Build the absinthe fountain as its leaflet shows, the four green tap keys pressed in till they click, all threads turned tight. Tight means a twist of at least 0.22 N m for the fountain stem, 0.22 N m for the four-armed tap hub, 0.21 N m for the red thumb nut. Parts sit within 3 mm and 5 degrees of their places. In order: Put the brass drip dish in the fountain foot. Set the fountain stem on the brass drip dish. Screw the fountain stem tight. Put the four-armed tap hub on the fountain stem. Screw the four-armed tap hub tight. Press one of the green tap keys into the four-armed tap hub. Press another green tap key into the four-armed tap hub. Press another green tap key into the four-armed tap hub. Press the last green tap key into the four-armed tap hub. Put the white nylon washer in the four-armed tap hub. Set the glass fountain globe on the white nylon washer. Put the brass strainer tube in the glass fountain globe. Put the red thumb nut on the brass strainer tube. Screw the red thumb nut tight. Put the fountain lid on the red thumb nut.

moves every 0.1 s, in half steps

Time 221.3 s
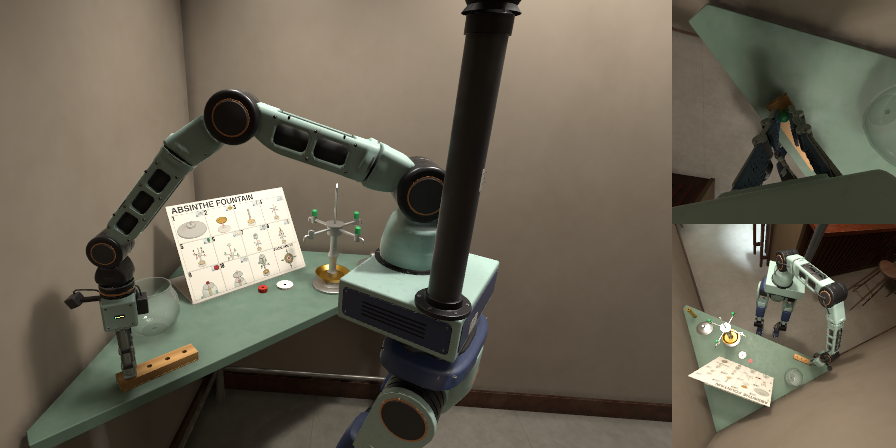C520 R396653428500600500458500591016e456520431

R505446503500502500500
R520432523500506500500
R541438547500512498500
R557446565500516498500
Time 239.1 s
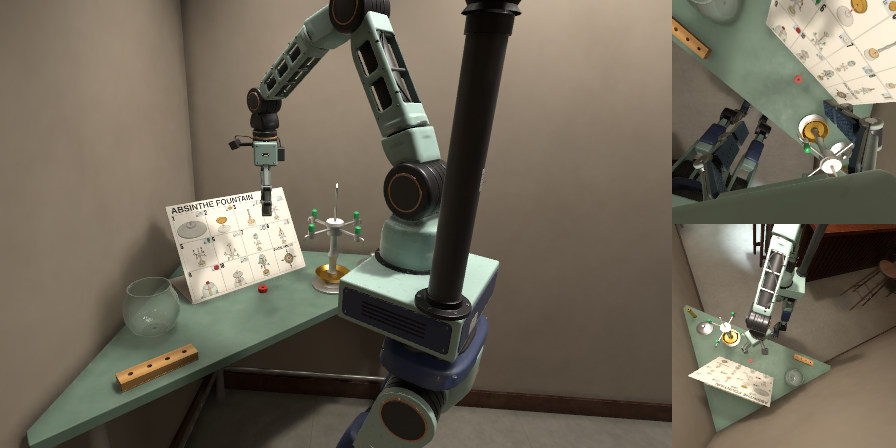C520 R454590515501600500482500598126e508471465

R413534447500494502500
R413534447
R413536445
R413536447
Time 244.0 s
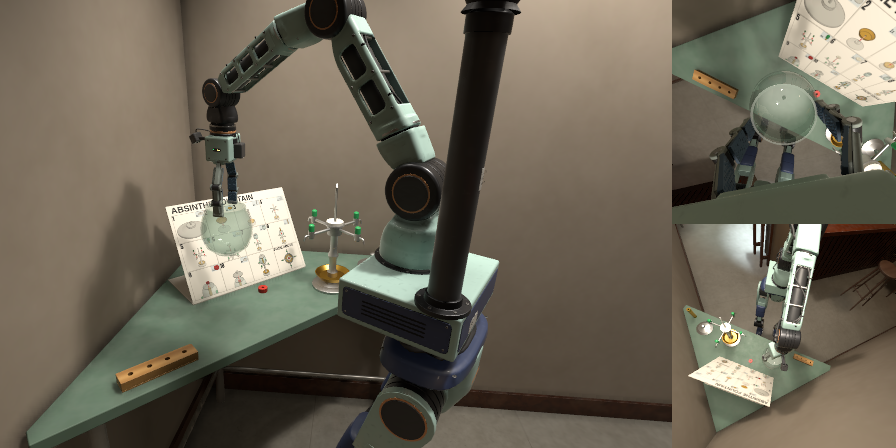C520 R434583503500600500510500599102e498474460

R573434546500514500500
R573434544500516500500
R573434544500518498500
R573434544502518498500
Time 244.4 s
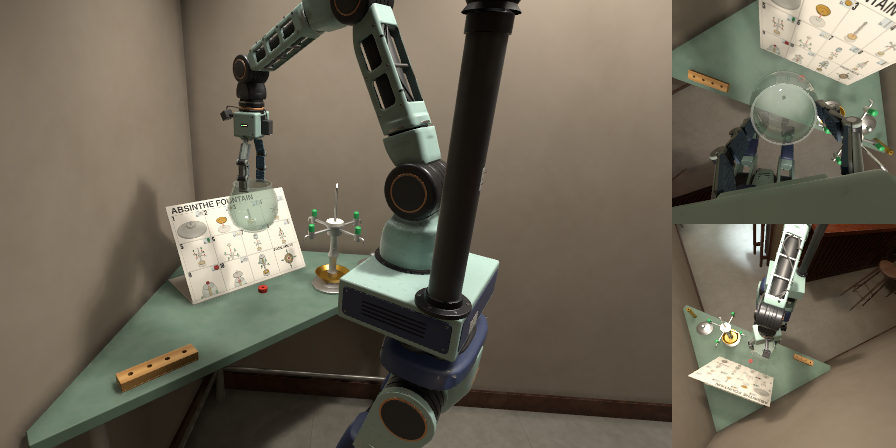C520 R451569512500600500523500597102e510467458

R573434546502518500500
R573436544500520500500
R571436544500520500500
R571436544500520500500
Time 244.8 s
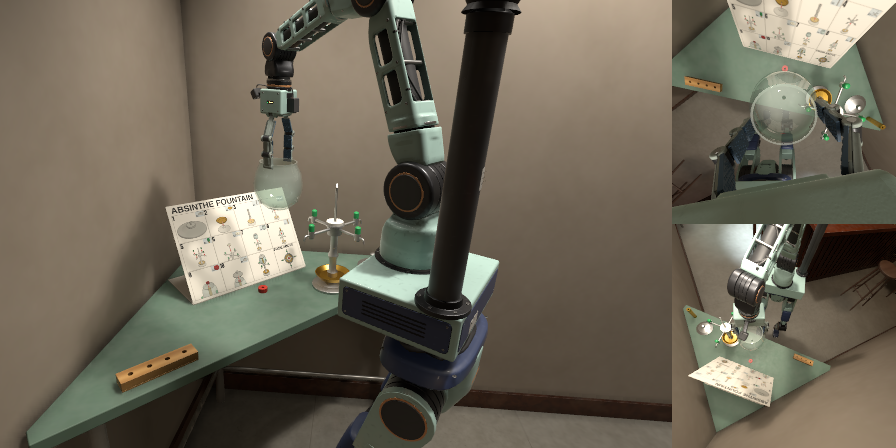C520 R466555522500600500537500593102e519464455

R573434546502520500500
R575436545502520500500
R575440545500522498500
R580448546500522498500
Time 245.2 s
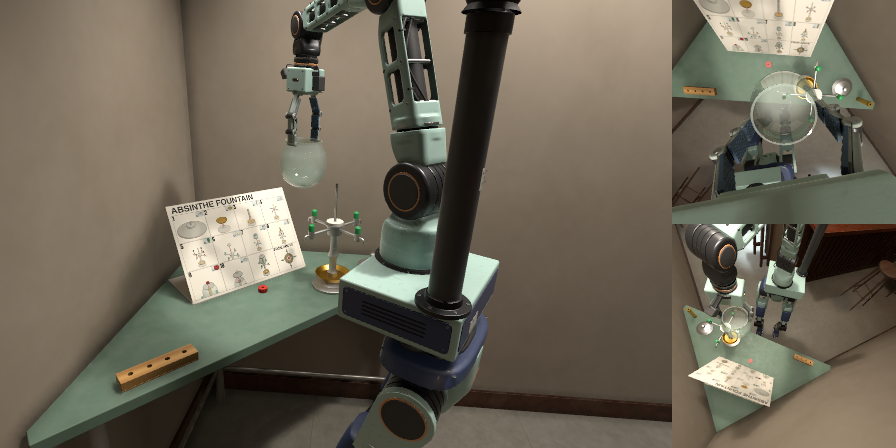C520 R483542531500600499551500586102e524462455

R582460550500524500500
R587474551502524500500
R585488552502524500500
R569502542500520500500
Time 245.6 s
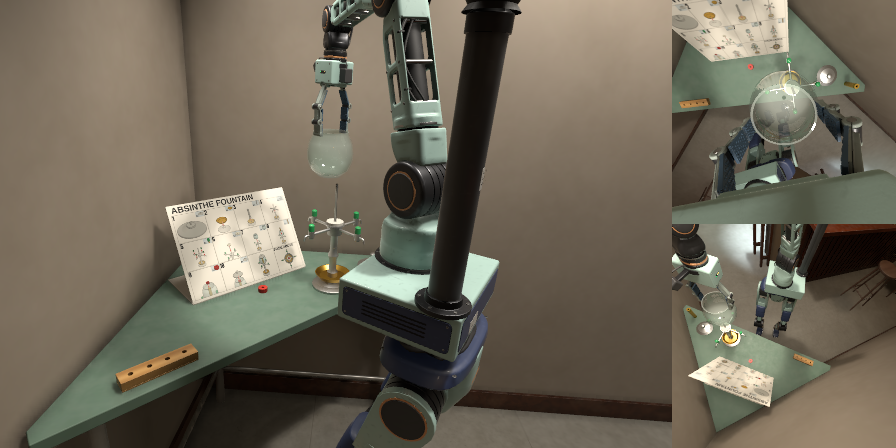C520 R502538542499600500566501575102e527463458

R548512530500514500500
R525514516
R507510503502502498500
hold
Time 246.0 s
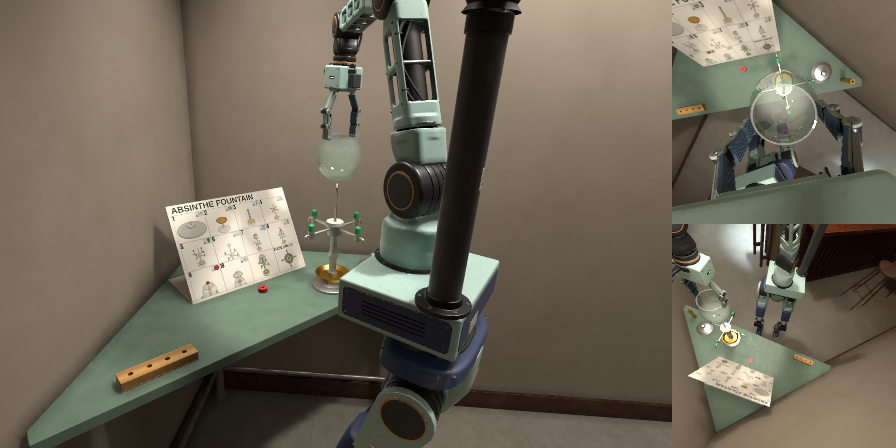C520 R506541545500600500569500572102e528463460

hold
hold
R500508502
R499520504
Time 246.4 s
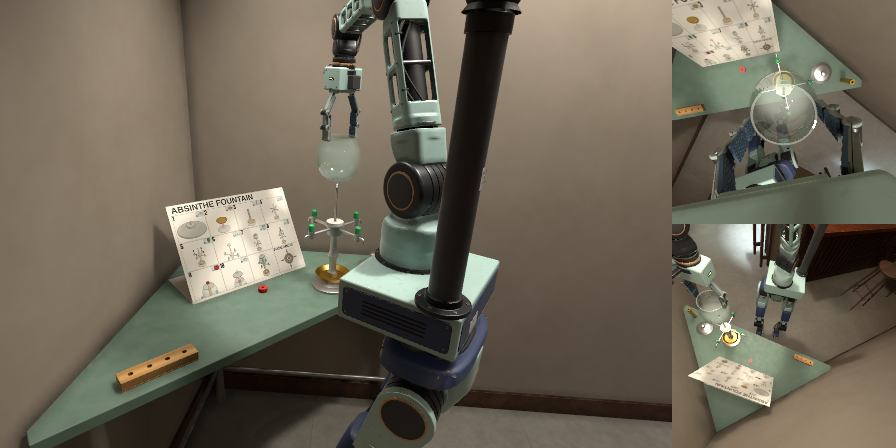C520 R506541545500600500569500572102e527463460

R498526502
R500522500
R500512498
hold
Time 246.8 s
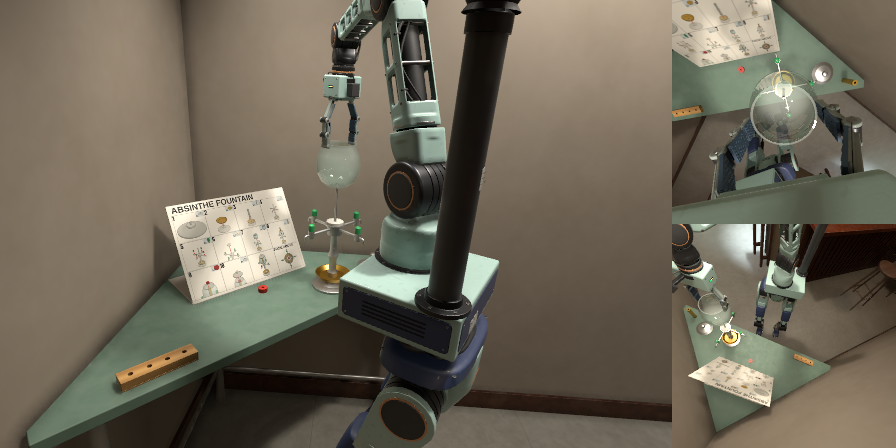C520 R506547545500600500569500572102e527464461

hold
hold
R500528500
R500562500
R502578502
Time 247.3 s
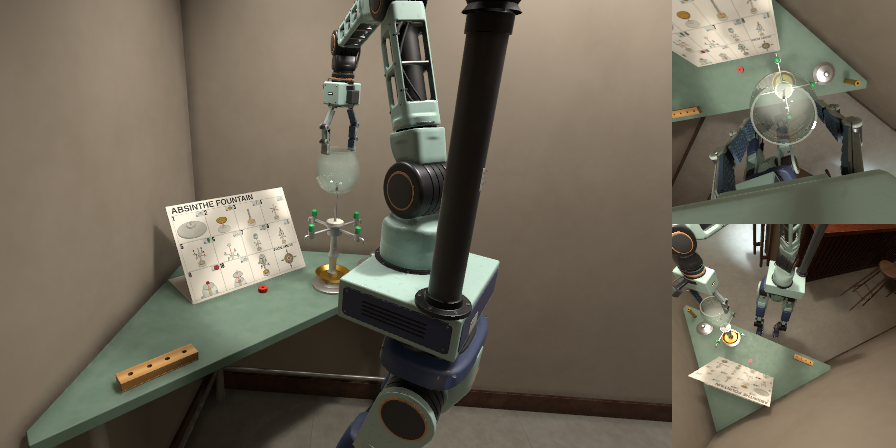C520 R506553545500600500569500572102e526464462

R500576500
R500574500
R500570500
R502548500
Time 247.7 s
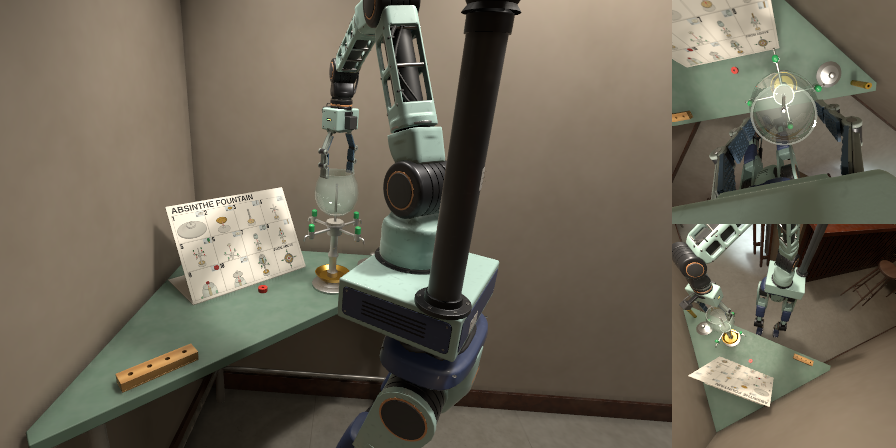C520 R506568546500600500569500572102e524466466

R502524500
R500512500
R500514500
hold
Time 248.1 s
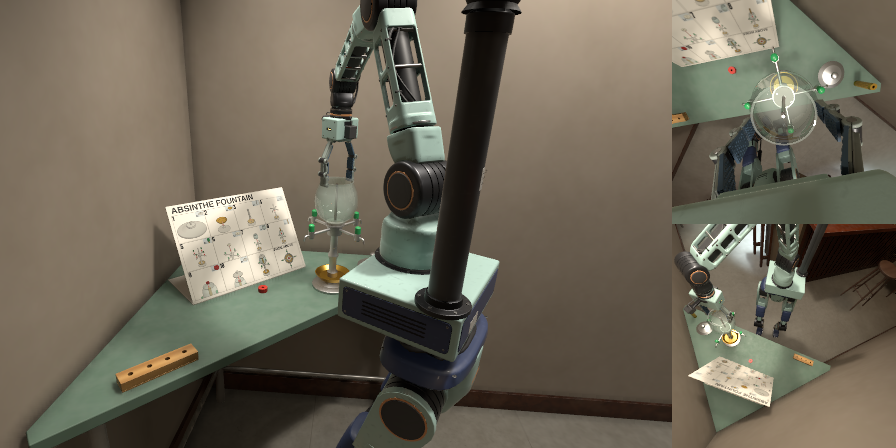C520 R506575545500600500569500572102e523467468

hold
R500506500500500500522
hold
hold
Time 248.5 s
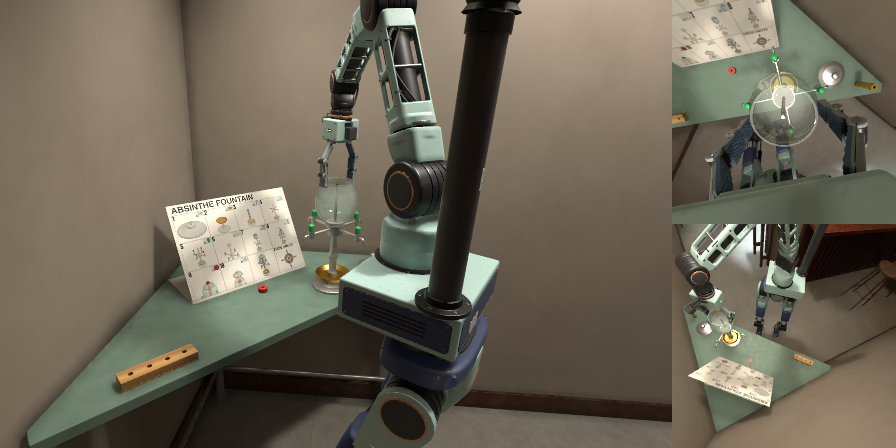C520 R506576546500600500569500572108e523467468

hold
R500496498
R500484500
R505470503500502500483
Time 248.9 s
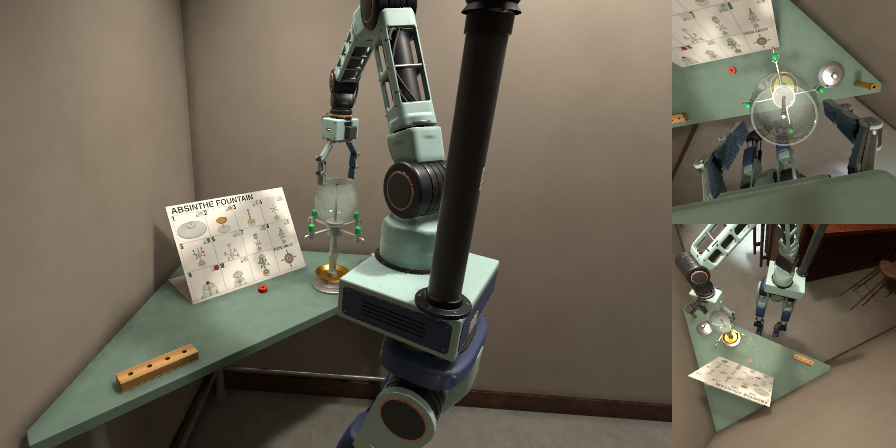C520 R506575545500600500569500572124e523467467

R530460519500512500500
R558458538500522500462
R578468551498530500500
R587484555498534500461
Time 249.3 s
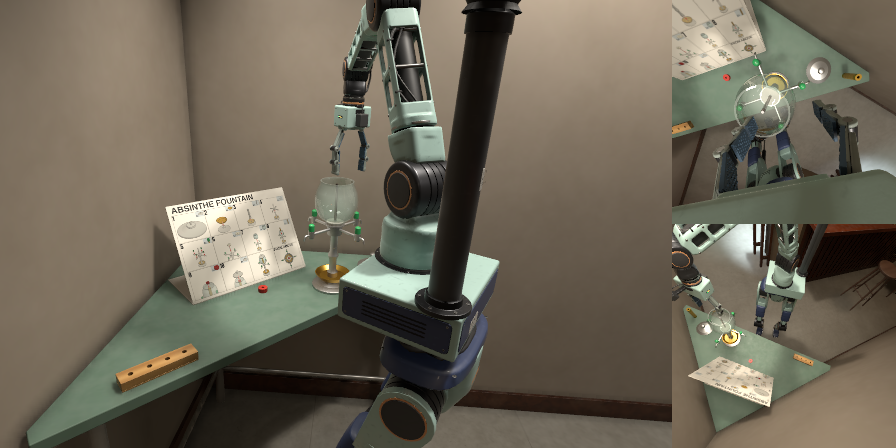C520 R515567551500600500577500564096e526468470

R590498557500534500500
R590510557502532500473
R578538549502526498500
R567568543500522498500
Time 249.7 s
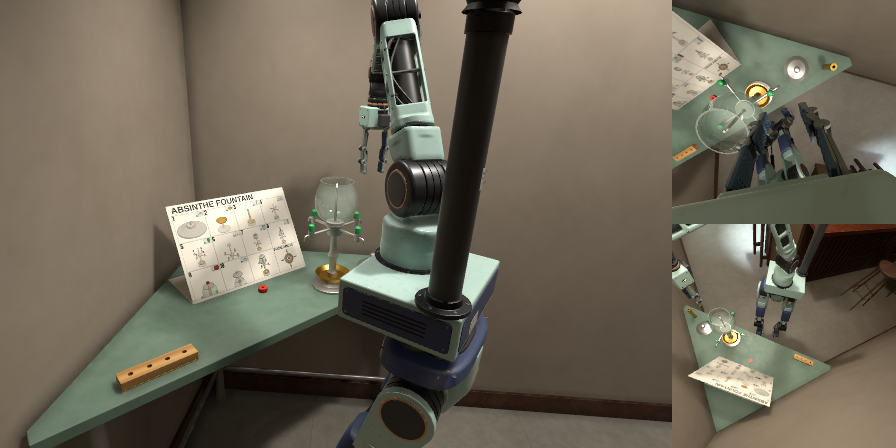C520 R536569564500600500591500541048e528473480

R561582542500520500500
R561582542502520500500
R560580538504520499500
R560582538502518500500
